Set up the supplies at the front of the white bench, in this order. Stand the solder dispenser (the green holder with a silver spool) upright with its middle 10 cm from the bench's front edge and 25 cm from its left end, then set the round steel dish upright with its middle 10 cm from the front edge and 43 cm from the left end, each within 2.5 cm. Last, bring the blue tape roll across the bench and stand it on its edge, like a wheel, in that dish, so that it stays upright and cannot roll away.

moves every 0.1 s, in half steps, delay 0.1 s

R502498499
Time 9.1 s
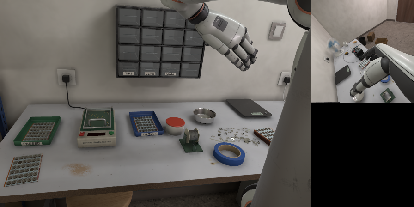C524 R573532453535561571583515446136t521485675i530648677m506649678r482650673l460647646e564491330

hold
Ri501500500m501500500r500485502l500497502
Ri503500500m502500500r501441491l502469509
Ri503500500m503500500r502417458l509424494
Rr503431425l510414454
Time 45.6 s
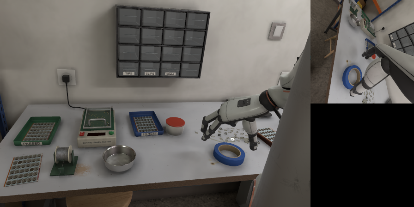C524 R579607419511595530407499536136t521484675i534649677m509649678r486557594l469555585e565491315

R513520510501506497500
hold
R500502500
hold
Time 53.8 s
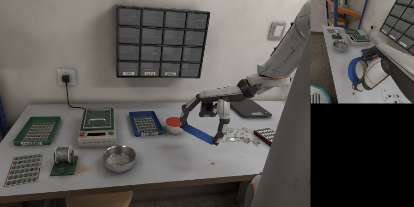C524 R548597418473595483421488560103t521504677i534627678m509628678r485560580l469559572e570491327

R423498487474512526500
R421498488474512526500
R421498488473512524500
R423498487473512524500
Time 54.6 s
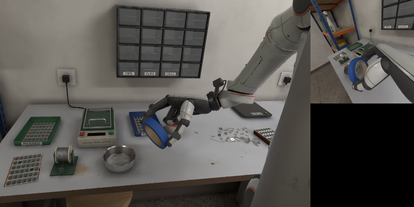C524 R509595410437564456437492577103t521504677i534627678m509628678r485560580l469559572e569493339

R424514484474514526500
R428520485474514526500
R439524489476512521500
R452526490479510517500
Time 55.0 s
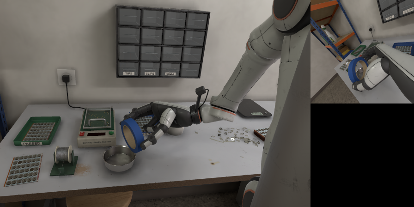C524 R492598407424542451445497583103t521504677i534627678m509628678r485560580l469559572e566495349

R466520492487508514500
R480514493491506510500
R491506495t502521500r500501499
R499502498
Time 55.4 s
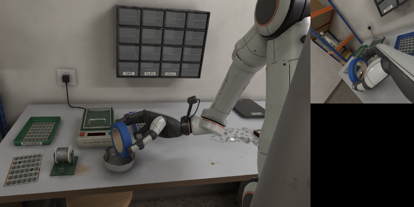C524 R486601406419532451448500585103t521504677i534627678m509629678r486560580l469559572e564498356

R502500499500502500500
hold
hold
R500502500
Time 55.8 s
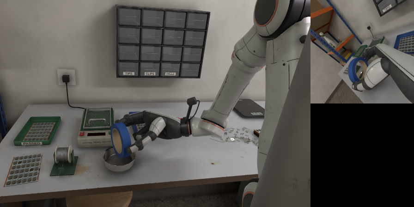C524 R486601406419532451449500586103t522504677i534627678m509628678r486561579l469559572e564498356

R497506499
R497510499
R498510501
R500510500
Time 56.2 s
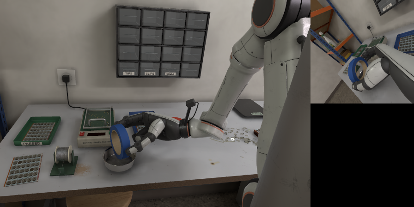C524 R486603406419532451449500586103t522504677i534627678m509628678r486561579l469559572e563499358

R501508497
R501508497
R502510499
R500510500
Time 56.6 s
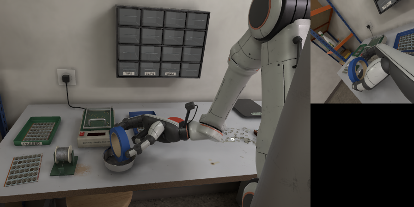C524 R485605406419532451449500586103t522504677i534627678m509628678r486561579l469559572e563500360

R500508500
R502508499
R502510499
R502510499
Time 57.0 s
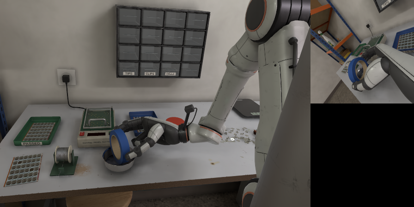C524 R485608406419532451449500586103t522504677i534627678m509628678r486561579l469559572e562501362

R501508497
R501508497
R502510499
R502496499
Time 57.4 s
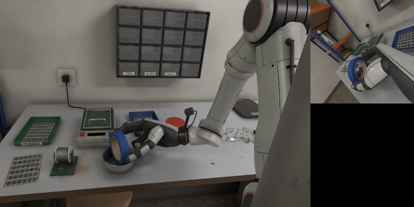C524 R486609406419532451449500586103t524503677i534627678m510628678r486561579l469559572e562502364

R499494498t496521500m499490499
hold
hold
hold
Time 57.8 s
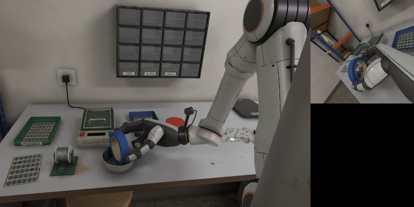C524 R485609406419532451449500586103t522504677i534627678m509628678r486561579l469559572e562502363

hold
Rt500514501i500494501m500493500
Rt500503500i500499500m500498500
Rt500499500i500501500m500501500
Rt500499500i500501500m500501500
Rt500498500i500502500m500502500
Rt500498500i500502500m500502500
Rt500494500i500508500m500507500r500499502l500499502
Rt499491500i500511500m500510500r500496505l501496504
Rt499493500r500497508l501497507
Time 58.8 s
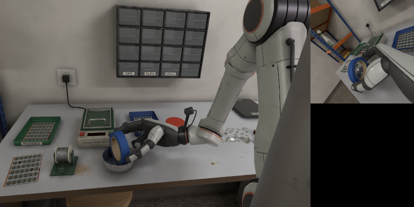C524 R485609406419532451449500586117t522497677i534635678m510635678r486560581l469558573e562502363

Rr500499505l501499504
R507496501r500500503l501500503
R519488509r500500503l501500502
R532480519l500500502
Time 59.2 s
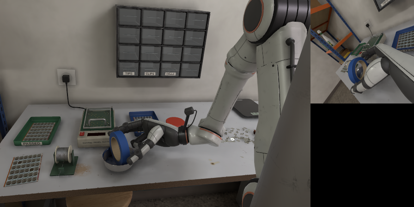C524 R486609406419532451449500586128t521491677i534641678m510641678r486557587l470556579e563501363

R541472524r500500503l500500502
R543464525r500500503l500500502
R543452525r500500503l501500502
R546440526r500500503l501500503
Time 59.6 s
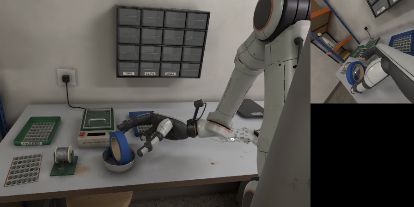C524 R494603411419532452449500586128t521491677i534641678m510641678r486557591l469556582e566500360

R543434525
R541432524
R540434522
R537440521
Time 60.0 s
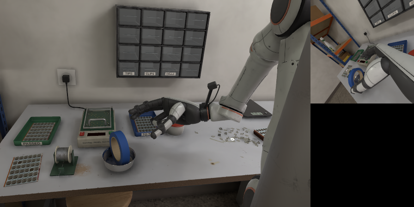C524 R503590417419533452449500586128t521491677i534641678m510641678r486557594l470555584e570496352

R527456517
R515472511
R508486503
hold
